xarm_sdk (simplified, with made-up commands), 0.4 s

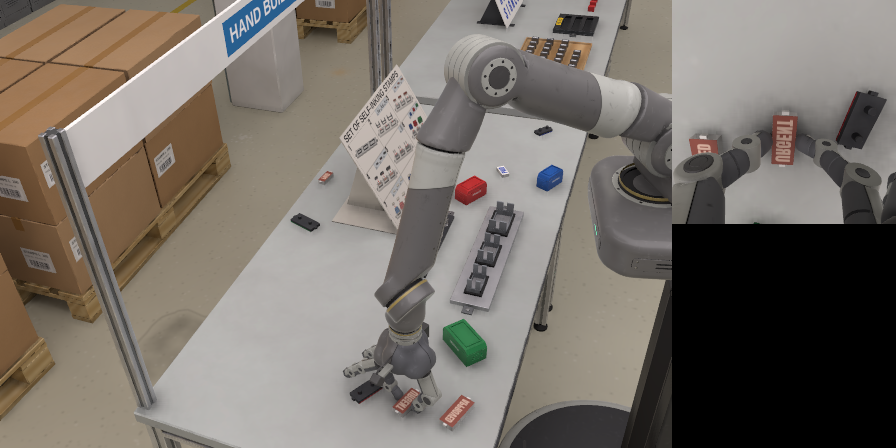R 498 266 884, 0 -1 -100, 85 -53 0, 24, tips 0 -25 176, 30 124 157, 0 22 179, -30 125 157. Base. Camera 394 1196 2028, 18 -78 -60, -98 -17 -7
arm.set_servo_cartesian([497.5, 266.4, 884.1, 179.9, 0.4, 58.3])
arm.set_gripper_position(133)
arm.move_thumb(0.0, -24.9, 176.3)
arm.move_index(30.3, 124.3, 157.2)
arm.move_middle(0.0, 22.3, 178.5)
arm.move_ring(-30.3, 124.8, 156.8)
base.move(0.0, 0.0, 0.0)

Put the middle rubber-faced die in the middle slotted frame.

arm.set_servo_cartesian([497.7, 265.7, 882.7, 179.8, 0.4, 58.3])
arm.set_gripper_position(47)
arm.move_thumb(0.0, -20.9, 174.9)
arm.move_index(30.3, 116.3, 164.1)
arm.move_middle(0.0, 17.5, 176.2)
arm.move_ring(-30.3, 116.7, 163.8)
base.move(-0.1, 0.0, 0.0)
